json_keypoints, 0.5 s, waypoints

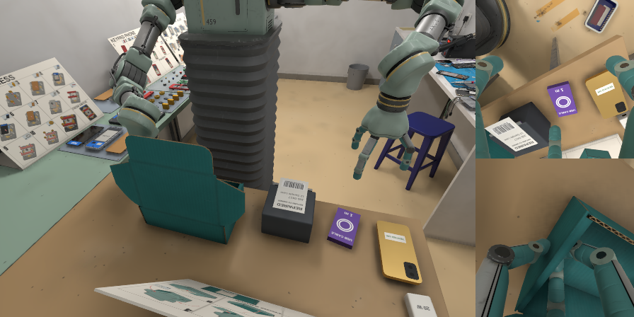R 554 -54 49, 0 -1 -100, 2 100 -1, 3, tips 0 -14 145, 6 6 143, -4 5 145. L 402 487 142, 0 0 -100, 1 100 0, 128, tips 0 72 147, 63 -36 147, -63 -36 147. Base. Camera 984 330 555, -75 -26 -61, -29 95 -4
{"right": {"points": [553.7, -52.7, 168.9, 553.6, -65.2, 49.0, 553.9, -42.0, 48.8], "thumb": [0.0, -13.8, 145.3], "index": [5.8, 5.6, 142.6], "middle": [-4.4, 5.3, 144.5]}, "left": {"points": [401.6, 487.2, 262.4, 402.9, 561.3, 142.3, 401.2, 412.8, 142.5], "thumb": [0.0, 72.1, 147.0], "index": [62.6, -36.3, 146.7], "middle": [-62.8, -35.7, 146.9]}, "base": [0.0, 0.0, 0.000]}

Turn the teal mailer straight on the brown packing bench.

{"right": {"points": [553.8, -53.6, 169.3, 553.7, -68.7, 49.4, 554.1, -40.1, 49.2], "thumb": [0.0, -17.1, 145.7], "index": [8.6, 7.1, 143.1], "middle": [-7.3, 6.8, 145.2]}, "left": {"points": [401.6, 487.0, 262.3, 402.8, 561.1, 142.3, 401.2, 412.7, 142.4], "index": [62.5, -36.4, 146.7], "middle": [-62.7, -35.8, 146.9]}}
